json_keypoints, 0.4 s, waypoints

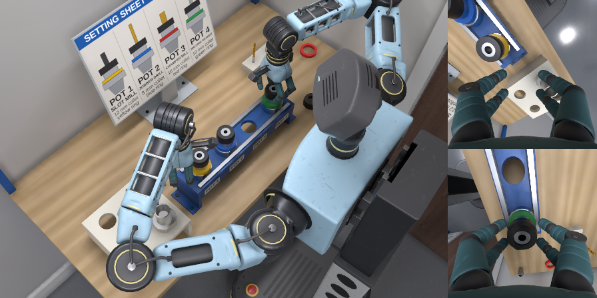R 341 -191 177, -1 0 -100, 97 -24 -1, 48, tips 18 -32 131, 19 32 131, -19 32 131, -19 -32 131. L 354 187 228, 1 -1 -100, -71 70 -1, 48, tips 18 32 131, 19 -32 131, -19 -32 131, -19 32 131. Base. Camera -91 585 1301, 32 -41 -86, -78 -62 0
{"right": {"points": [342.0, -191.4, 297.0, 308.3, -183.1, 177.1, 374.3, -199.6, 176.8], "thumb": [18.4, -31.9, 130.6], "index": [18.6, 32.3, 131.0], "middle": [-18.6, 32.1, 130.8], "ring": [-18.6, -32.0, 131.0]}, "left": {"points": [353.0, 187.5, 348.3, 329.4, 210.7, 228.0, 377.8, 162.9, 228.5], "thumb": [18.4, 32.2, 130.9], "index": [18.6, -32.0, 131.0], "middle": [-18.6, -32.2, 131.3], "ring": [-18.6, 31.9, 131.1]}, "base": [0.0, 0.0, 0.000]}

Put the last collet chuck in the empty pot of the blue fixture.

{"right": {"points": [341.2, -190.8, 296.8, 317.2, -215.6, 177.0, 364.2, -166.8, 176.6], "thumb": [18.2, -32.2, 130.7], "index": [18.6, 33.0, 130.6], "middle": [-18.6, 32.7, 130.6], "ring": [-18.6, -31.8, 130.8]}, "left": {"points": [341.8, 265.2, 335.7, 310.5, 279.5, 215.8, 372.9, 251.3, 215.7], "thumb": [18.9, 32.4, 130.9], "index": [18.6, -32.1, 131.0], "middle": [-18.6, -32.0, 131.3], "ring": [-18.6, 32.6, 131.1]}, "base": [0.1, -0.1, 0.000]}
